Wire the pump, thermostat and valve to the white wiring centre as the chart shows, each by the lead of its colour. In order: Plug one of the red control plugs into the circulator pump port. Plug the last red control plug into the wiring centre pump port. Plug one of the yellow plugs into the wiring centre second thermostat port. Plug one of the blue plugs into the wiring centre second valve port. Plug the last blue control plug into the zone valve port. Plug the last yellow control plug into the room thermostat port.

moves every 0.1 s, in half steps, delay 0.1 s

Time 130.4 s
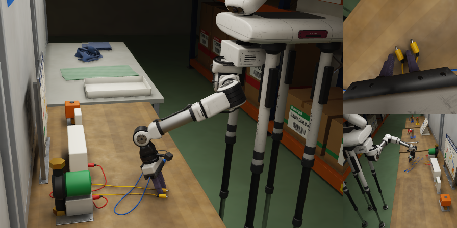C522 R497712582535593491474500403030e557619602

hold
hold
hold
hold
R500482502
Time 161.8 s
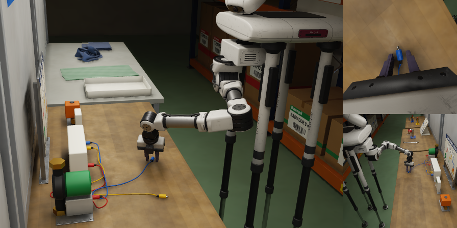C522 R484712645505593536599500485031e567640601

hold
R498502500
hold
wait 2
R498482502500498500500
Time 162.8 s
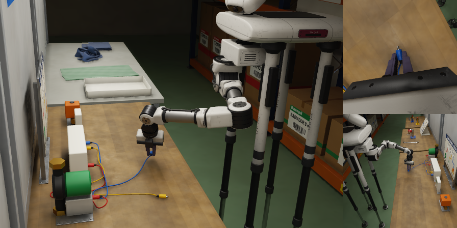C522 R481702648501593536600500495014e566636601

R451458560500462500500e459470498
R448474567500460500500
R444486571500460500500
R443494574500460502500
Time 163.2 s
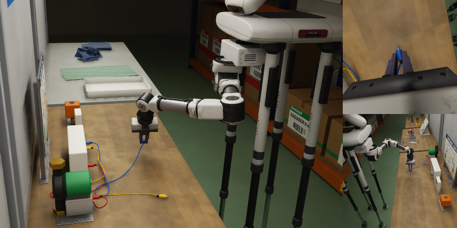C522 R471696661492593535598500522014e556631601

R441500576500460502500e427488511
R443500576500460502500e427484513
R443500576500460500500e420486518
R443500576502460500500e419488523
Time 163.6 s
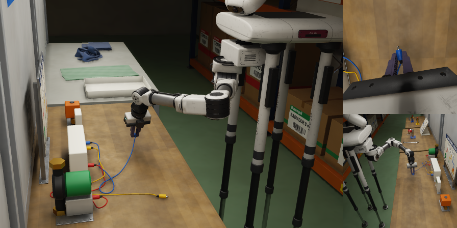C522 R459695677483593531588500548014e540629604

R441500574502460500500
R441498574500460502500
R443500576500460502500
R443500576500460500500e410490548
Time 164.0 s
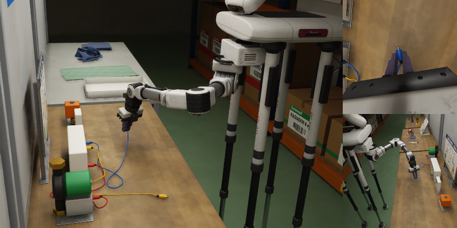C522 R448695692475593526571500570014e523627611

R443500574500458500500
R441498574500458500500
R443498576500460502500
R443500576500460502500e418500573
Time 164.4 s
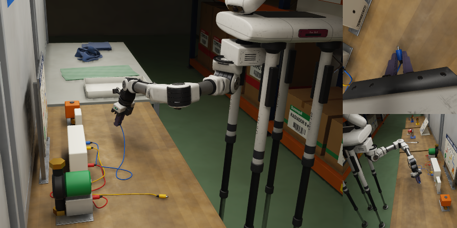C522 R436695707469593518549500587014e505627623

R443500576500460500500e421494581
R441500574500460500500
R443498574500460500500
R443498576500460502500
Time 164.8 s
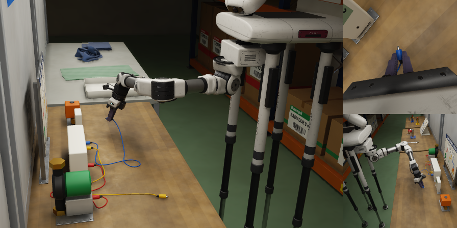C522 R424696722466594508523500597014e490627641

R443500576500460502500e441504602
R441500576500460502500e447504605
R441500574500462500500e454502610
R440502572500464500500
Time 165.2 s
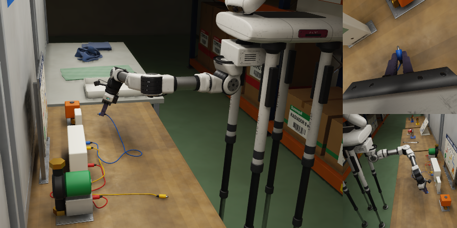C522 R413695737465594498495500600014e479628662

R436504569500466502500
R434506555500474502500
R433510541500484502500
R443512523500492502500
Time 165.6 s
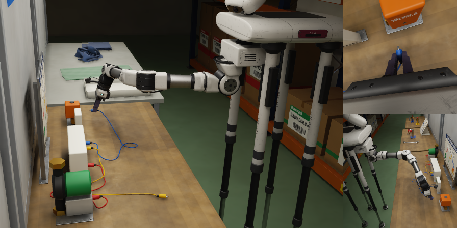C522 R400697749465593492477500597014e475631683

R455512513
R474506504
R490502502500500500500
hold
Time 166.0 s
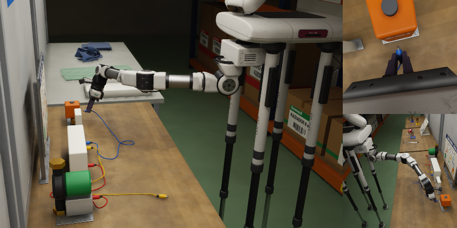C522 R394698751465593491475500597014e474634689

hold
R490502504e502496510
R483502507e499496522
R481502505
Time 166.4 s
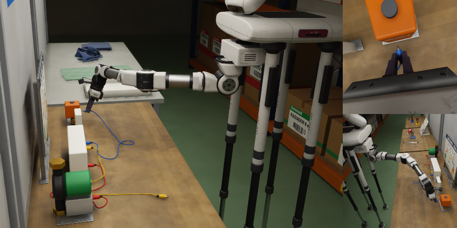C522 R392698751465593491475500597014e474633692

R484502500
R484496498
R488498498
R486500498
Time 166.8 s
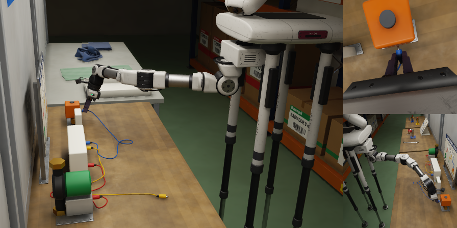C522 R389698751465593491475500597014e475634695

R481502497
R479502495
R477502495
R479502495
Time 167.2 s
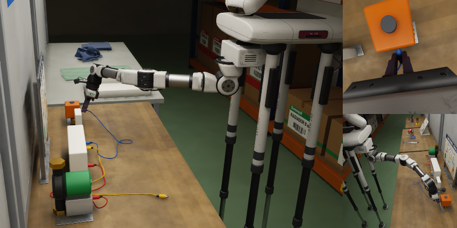C522 R387698751466594491475500597014e475635698

hold
hold
R491502497
R496500499
R500500500
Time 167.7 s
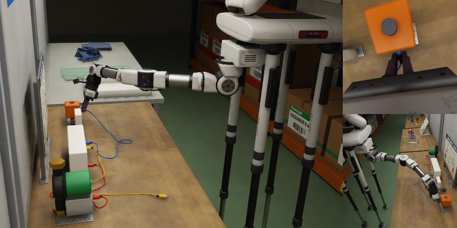C522 R387698751466594491475500597014e475635697

R502500500
hold
hold
R500500500500500500518
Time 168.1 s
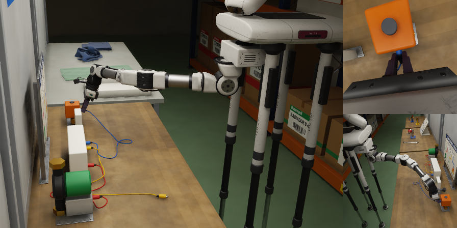C522 R387698751465593491475500597014e475634696

R498500500
hold
hold
hold
hold
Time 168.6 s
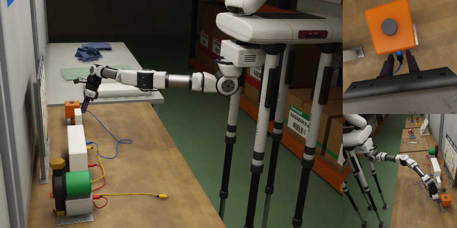C522 R387698751465593491475500597032e475635696

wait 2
R510484502
R522466501500498500500
R539458480500490500500
R550464454500480500500e503464429
R557480426500470500500
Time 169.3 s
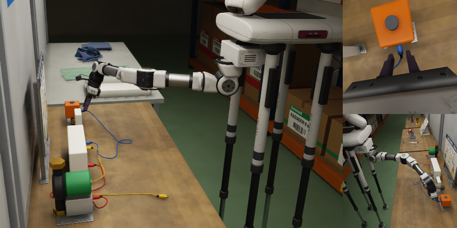C522 R393692749465593490471500596032e475630687

R559494410500462498500
R559502400502458498500
R557504398500458498500e521488412
R559504396500458500500e525484413
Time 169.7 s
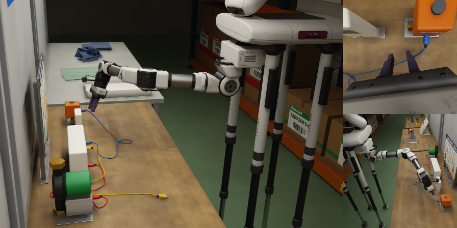C522 R404691731469593482448499585032e478627668

R559504398500458498500e530486417
R561506397500458498500e532492420
R559504398500458498500e535492424
R559504398500458498500e539492425
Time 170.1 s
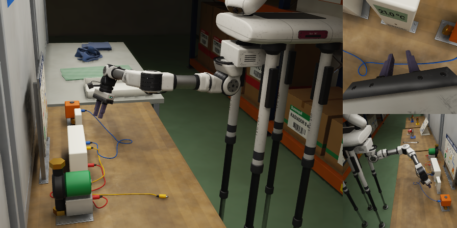C522 R416692711475593474426499568032e484624652

R559504398500458498500
R559506398500458498500
R559504398500458500500e550496430
R559504398500458500500e554494431
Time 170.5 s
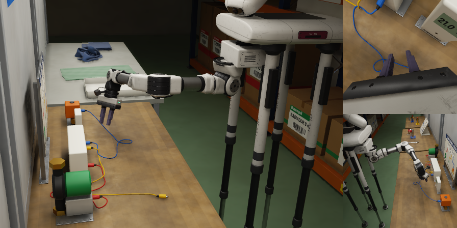C522 R427693690484593468410499544032e493624637

R559502400500460500500e555494437
R559504400500460498500e559498438
R559504400500460498500e562500442
R559504400500458498500e566500443
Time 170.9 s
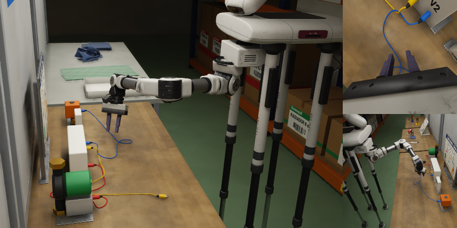C522 R439693670493593465401499517032e505623624

R559502400500458500500e569500447
R559504400500460500500e570496453
R557504400500460500500e574498454
R558504402500460498500e571498461
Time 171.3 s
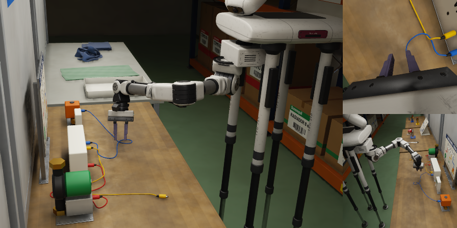C522 R451694650503594465401499489032e520623613

R558502402500458498500e575498462
R559504400500458500500e572500469
R559504400500460500500e578498470
R559504400500460500500
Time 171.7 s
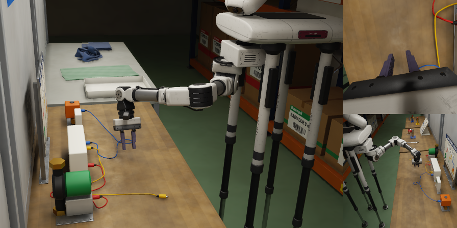C522 R463695630514594468408500460032e535622606

R557502400500460498500
R557502400500458498500e564500484
R558504402500460500500e563496488
R560504402500460500500
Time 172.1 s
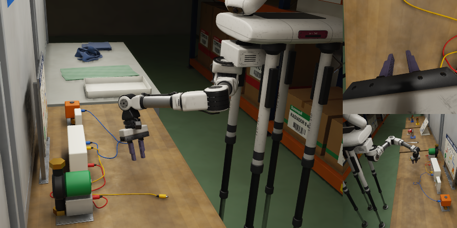C522 R474695610523594473423500436032e548623603

R559504400500460500500
R557502400500460500500
R558504402498460500500e542504496
R556502406498460500500e532500497
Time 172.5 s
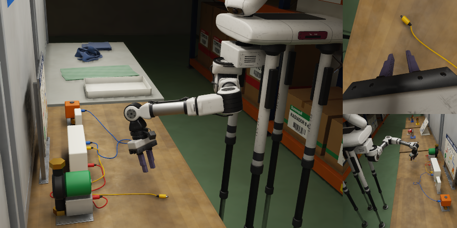C522 R486696589529594481444500417032e559624601

R551502411500464500500e526504498
R540504431500472500500e518504499
R527502453500482500500e508506499
R513500478498492498500e502502500
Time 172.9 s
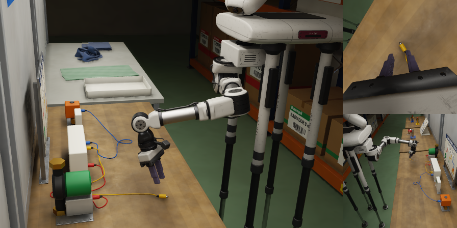C522 R496697573533594488464500407032e563625601

hold
R500500500500500500500
R500500500
hold
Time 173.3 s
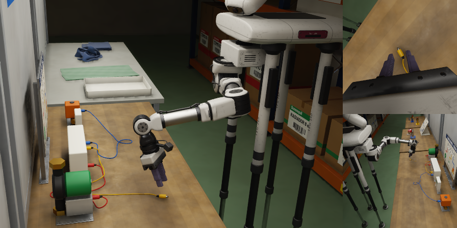C522 R497697572533594488466500406032e563625601

R498508500500496500500
R498520500500492500500
R498538502500488500500
R498552502500488500500
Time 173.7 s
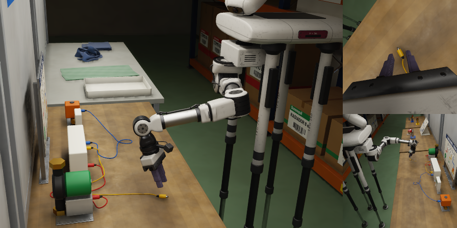C522 R497699572534594490470500405032e562628601

R498556502498492500500e492528499
R500548500e492520499
R500536500500498500500
R500524500
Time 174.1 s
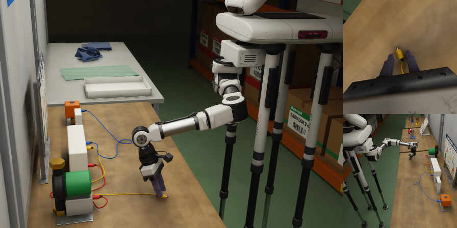C522 R496709572534594491474500403032e560633601

R500516500500500500500
hold
hold
hold
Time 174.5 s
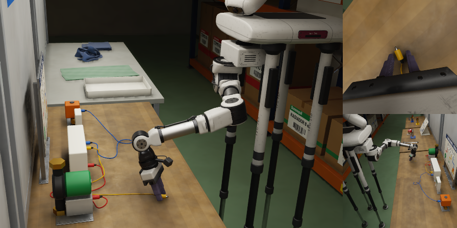C522 R496712572534594491475500403032e560634601

R500502500500500500468
hold
hold
hold
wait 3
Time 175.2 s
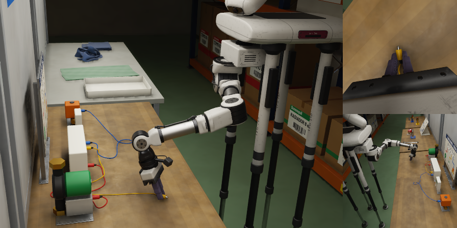C522 R496712572534594491475500403014e560634601

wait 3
R500482500500502500500
R497460505500506500500
R487440518500516500500
R475436536500528500500e500458502
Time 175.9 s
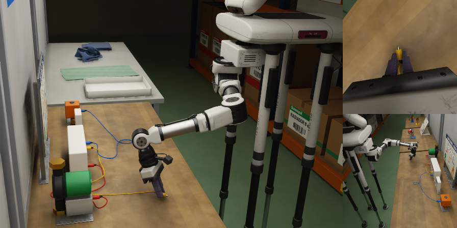C522 R496707573534594490472500404014e561631601

R467446550500538500500e494456503
R464460556500540500500
R461476563500540500500
R457486565500540500500
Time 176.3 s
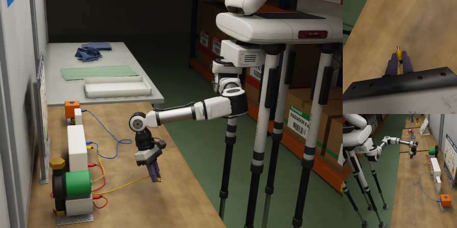C522 R489697583530594481449499414014e559624601

R456494570502542498500
R454498570502542498500e466494503
R454500572500540500500e464488505
R456500571500540502500
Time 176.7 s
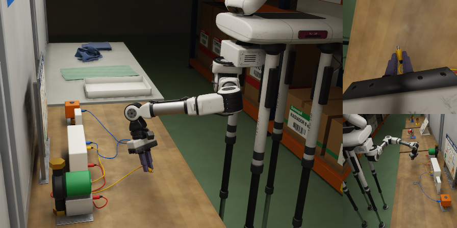C522 R480696597524593474426500433014e553622602

R456500571500540500500
R454500570500540500500
R454502572500540500500e457496509
R456500571502542500500
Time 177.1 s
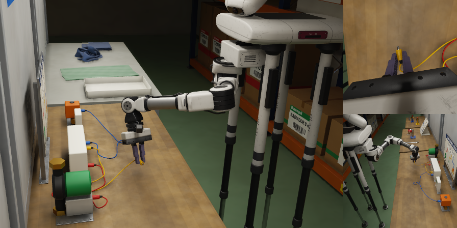C522 R471696611516593468410500455014e545622603

R456498571500542500500
R456500571500540500500
R454500570500540502500e452498516
R454500570502542500500e456494515
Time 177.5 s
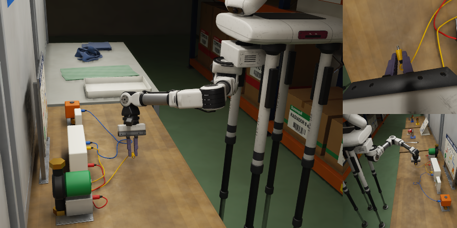C522 R463696625506593465401500483014e536622606

R456500570500542500500e454496517
R456502571500540500500e450502520
R454500572500540502500e454502519
R454500572502542502500e455502521
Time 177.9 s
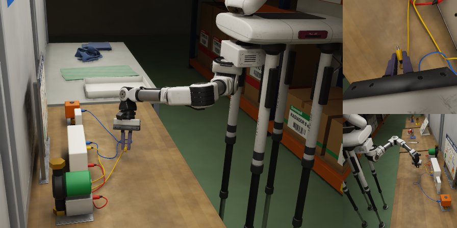C522 R454696640496593464401500511014e526622610

R456500571500542500500
R456500571500540500500
R454500572500540500500
R454500572500542500500e456502527
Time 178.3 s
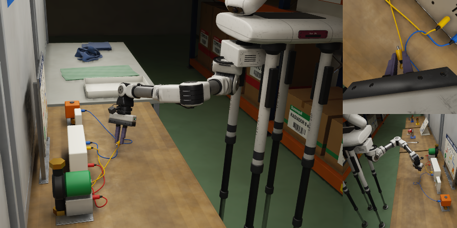C522 R445696654486593467408500539014e517623615

R456500571500542500500e454498531
R456500571500540502500e460500528
R456500571502540502500e460504530
R456500571502542500500e462502530
